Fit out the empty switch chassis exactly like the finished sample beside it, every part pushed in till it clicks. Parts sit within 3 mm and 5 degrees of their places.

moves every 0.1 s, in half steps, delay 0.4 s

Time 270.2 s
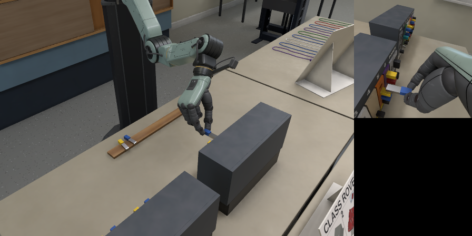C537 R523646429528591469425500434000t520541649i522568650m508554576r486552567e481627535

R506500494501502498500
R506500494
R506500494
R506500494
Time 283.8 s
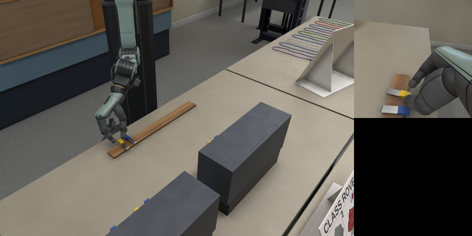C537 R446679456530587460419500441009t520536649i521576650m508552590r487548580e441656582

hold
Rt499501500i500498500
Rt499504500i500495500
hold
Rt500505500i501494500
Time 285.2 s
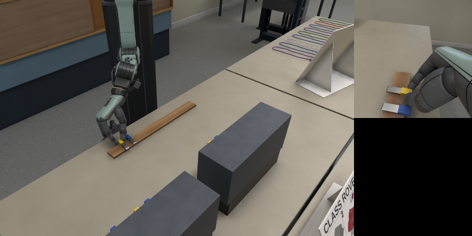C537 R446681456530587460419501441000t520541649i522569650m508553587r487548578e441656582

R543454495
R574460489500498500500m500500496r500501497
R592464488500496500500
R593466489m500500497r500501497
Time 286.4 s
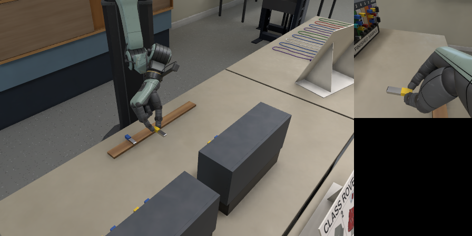C537 R484661451531586460421500438001t519542648i522569650m508554576r487551568e452652566

R593468489500496500500
R593468489498496499500
R587470487
R578474487501496498500
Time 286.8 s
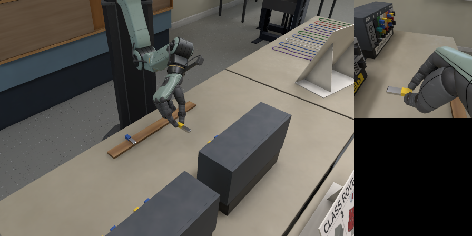C537 R505654449532586461423500436001t519542648i522568650m508554576r486551568e463647558

R561484483
R543492479
R529496480
R518498485
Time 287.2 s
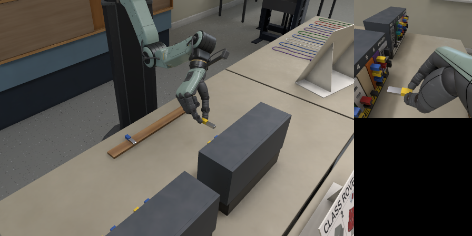C537 R524647446533586461424500435001t519542648i522569650m508554576r487551568e475640551

R508500491t503518494
hold
hold
hold
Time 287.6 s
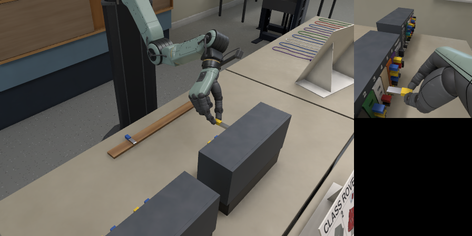C537 R533645442534586462425500434001t519542648i522569650m508554576r487551568e482634546

R507498497498502499500
R512500496
R512500496499502497500
R509502496501504498500
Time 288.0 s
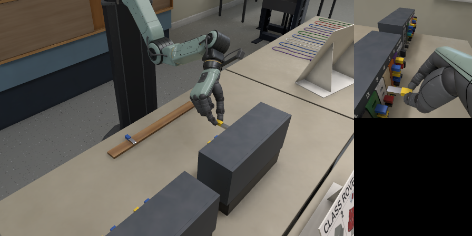C537 R534645441534586462425500434001t520542648i522568650m508554576r487551568e483633545

R508500495
R506500494
R506500494
R506498494
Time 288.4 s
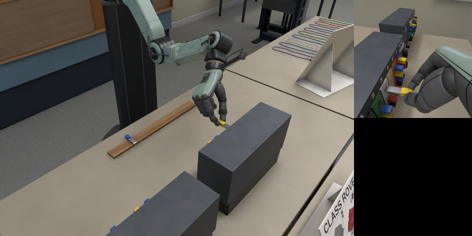C537 R536645440534586461424501435001t520542648i522568650m508554576r486551568e484632545

R505498496
hold
hold
hold
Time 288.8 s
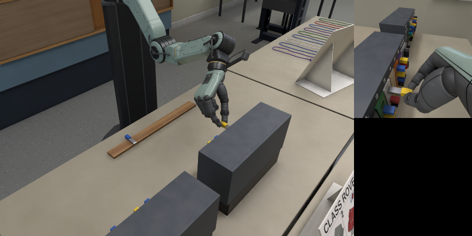C537 R538645439534586461423501436001t520542648i522569650m508554576r486551568e486630543

R506500494
R512500488
R515500486
R515498486
R518498485
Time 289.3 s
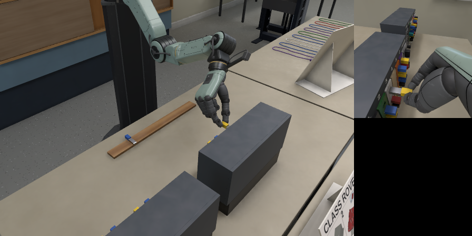C537 R538645439534586461423501436001t520542648i522569650m508554576r487551568e486629543

R518498485
R517498487t506517495
R516500489
R513500489
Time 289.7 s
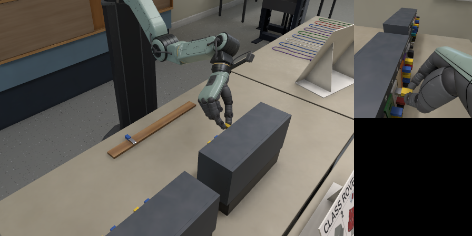C537 R541646436533586461423501436000t519542648i522569650m508554576r487551568e488627541

R510498492
R508498495
hold
hold
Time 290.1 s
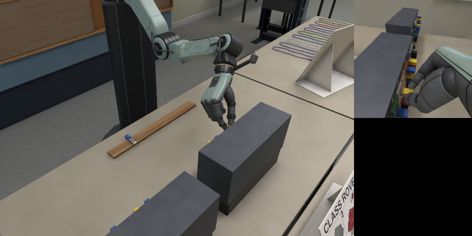C537 R543646434533586461423501436000t518542648i522569650m508554576r486551568e490624539

R501502498500500500500
hold
hold
hold
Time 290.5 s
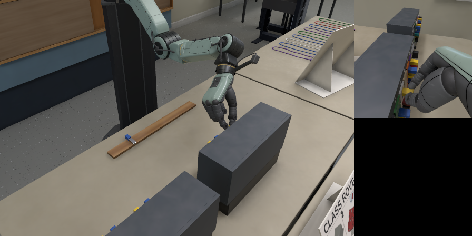C537 R544645434533586461423501436000t518542648i522569650m508554576r487551568e490623539

R500500500
Rt507517495
R501500498
hold
R500500500
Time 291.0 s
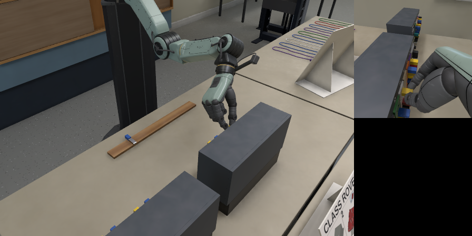C537 R543646434533586462423501436000t519542648i522569650m508554576r487551568e490624539

hold
hold
hold
Rt505514495i502486495
Rt502505499i501495499
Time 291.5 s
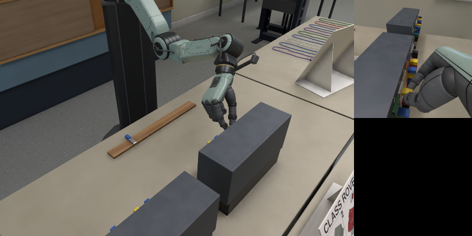C537 R543646434533586461423501436000t519542649i522569650m508554576r487551568e490624539

Rt500499500i500501500
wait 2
Rt501500500i500501500
Rt501498500i500502500
Rt501496500i499504500
Rt500496500
Rt500498500m500500502r500499504
R496500502i500501500m500499509r500499506
R475502515498498499500t500501500m500499506r500499506
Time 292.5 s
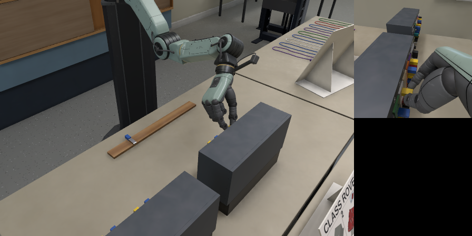C537 R543646434533586461423501436004t519539649i522572650m508554576r487551568e490624539

R448506532m500497506r500499506
R426514537500498500500m500498505r500499506
R415522533r500499505
R411528528500496500500
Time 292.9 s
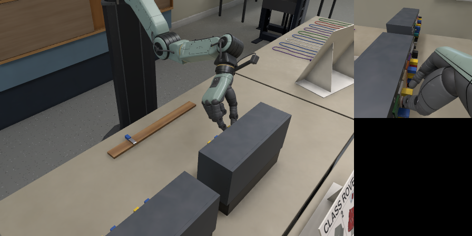C537 R543646434533586461423501436009t520536649i521575650m508553579r487550571e490624539

R407530526m500501502
R406530527501498503500
R408528528501496503500m500501502
R409528527m500501502
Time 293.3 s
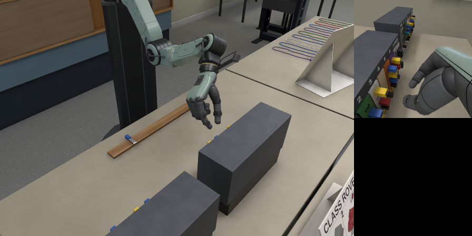C537 R529648441534586461424501435007t520537649i521575650m508551586r487549579e479636547

R409528527500498500500
R409528527500498500500
R409530527501496503500
R409528527
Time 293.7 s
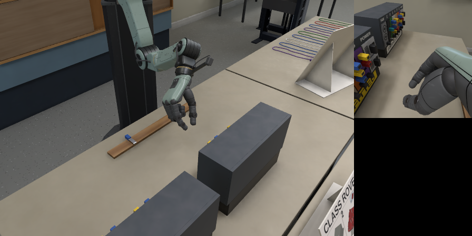C537 R509655447535586462426500432007t520537649i521575650m508551588r487549580e465646556

R409528527500498500500
R409528527500498500500
R409528527499496502500
R409528527
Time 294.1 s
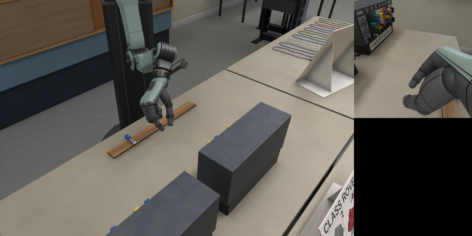C537 R488661453536586463428500430008t520537649i521575650m508552590r487549580e453652567

R411528528502498501500
R416526526502498501500
R427522521499498502500
R454514514
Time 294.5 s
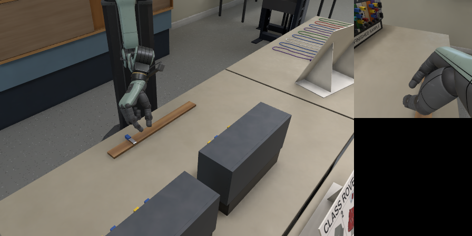C537 R468667459536586464430500428008t520537649i521575650m508552590r487549580e444656579

R482506506
hold
hold
hold
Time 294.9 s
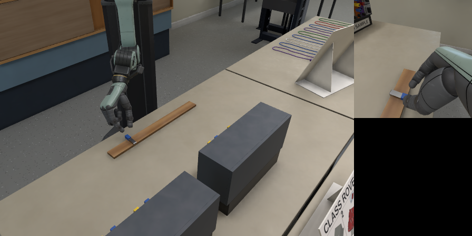C537 R450672464537586465432500427008t520537649i521575650m508552590r487549580e440657589

hold
R509510496500510500500
R519522493500518500500
R520528491502516501500
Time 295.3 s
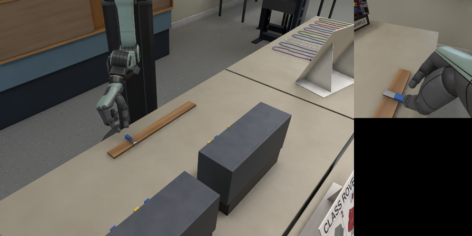C537 R448673465536586465432499427008t520537649i521575650m508552590r487549580e440657590

R513528494502510501500
R507526497
R503522499
R501512498
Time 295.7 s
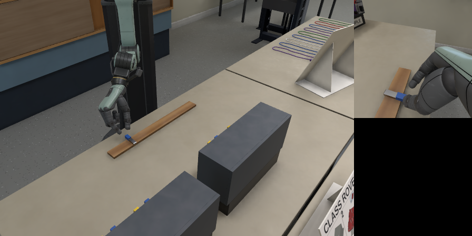C537 R450676464534586463427499432008t520537649i521575650m508552590r487549580e440657590

hold
hold
Rt500504500i500496500
Rt500505500i501494500
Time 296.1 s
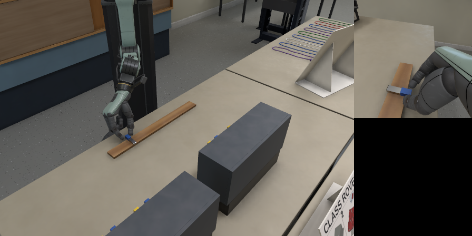C537 R452681463532587462424500435008t520537649i521575650m508552590r487549580e440657589

Rt500506500i501494500
Rt500505500i501494500
Rt500504499i500496499
Rt501511496i502490496m500500497r500500497
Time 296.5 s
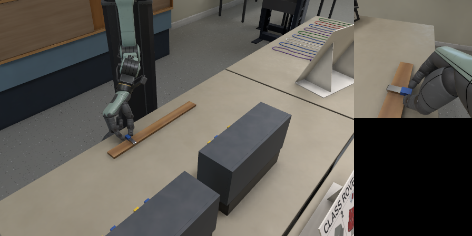C537 R452681463532587462424500435005t520538649i521573651m508552590r487549580e440657589

Rt502517494i503484493m500499496r500500496
Rt502518493i503483493
R500496500i502483494m500500496r500500497
R500486500m500500496r500500497
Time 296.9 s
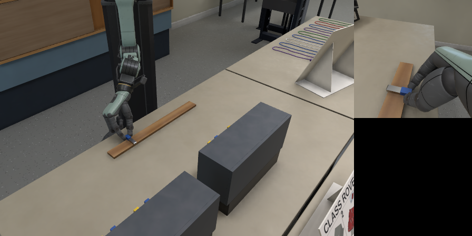C537 R452681463532587462424500435001t520540649i521570651m508552590r487549580e440657589

R503470499t502517495m500500496r500500497
R505458499m500500496r500501497
R525454497m500500496r500501497
R561458492
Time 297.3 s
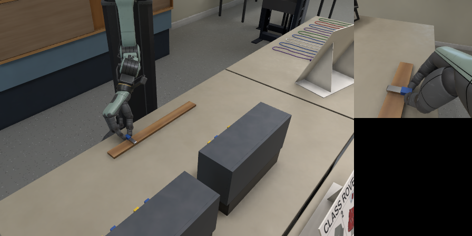C537 R452681463532587462424500435000t520542648i522569650m508552584r487549575e440657589

R584462488m500501497r500501497
R594468487501500498500
R594470487
R594468487498498499500m500501498r500501498
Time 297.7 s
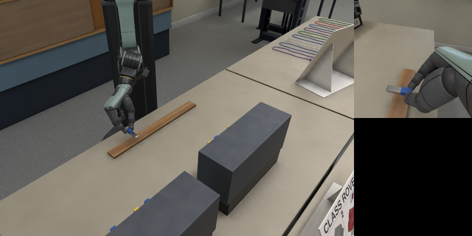C537 R456672463532587462424500435000t519542648i522569650m508552579r487550571e441657586

R594468487
R594468487501498498500
R593468489
R593468489
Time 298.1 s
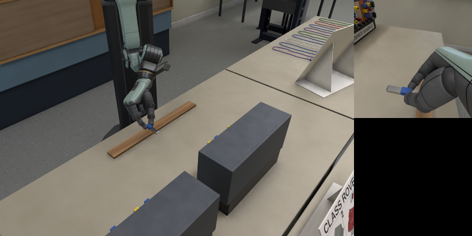C537 R476665460532587461424500436000t519542648i522569650m508553577r487551568e447655577

R594468487500498500500
R594468487
R595468490499498497500
R595468490
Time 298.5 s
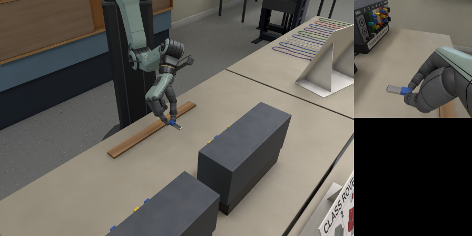C537 R497658457533586462424500435000t519542648i522569650m508554576r487551567e456652567

R589470488500498500500
R583472487500498500500
R570480484
R552488480
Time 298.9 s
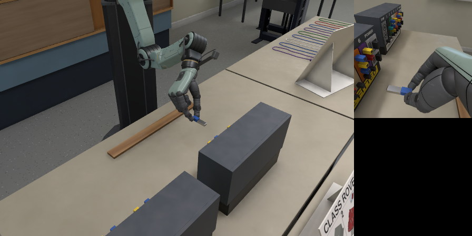C537 R518651455533586462424500434000t519542648i522569650m508554576r487551567e469646558

R534494479
R523496481
R513498487
R506500494
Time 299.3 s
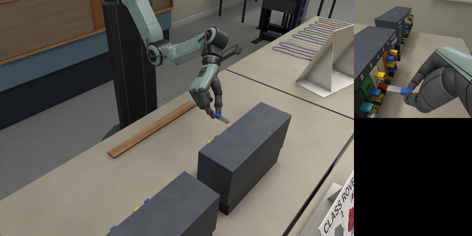C537 R535646451533586462425500434000t519542648i522569650m508554576r487551567e481638552

hold
hold
hold
R504500498
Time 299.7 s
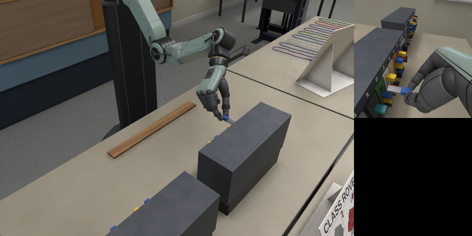C537 R540646448534586462425500434000t519542648i522569650m508554576r487551567e485633548

R510500495
R512500496499500497500
R509500496
R506500494
R506498494
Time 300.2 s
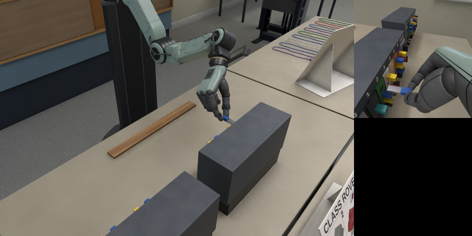C537 R540646448534586462425500434000t519542648i522569650m508554576r487551567e486633548

R506500494
R506500494
hold
hold
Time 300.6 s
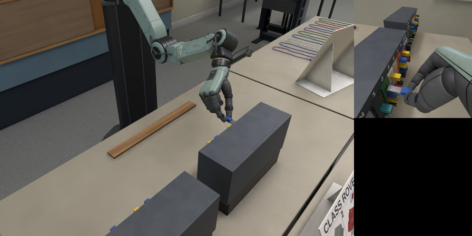C537 R542646446535586462425501434000t519542648i522569650m508554576r487551567e487632548

hold
R497500505
R490500513
R485502514
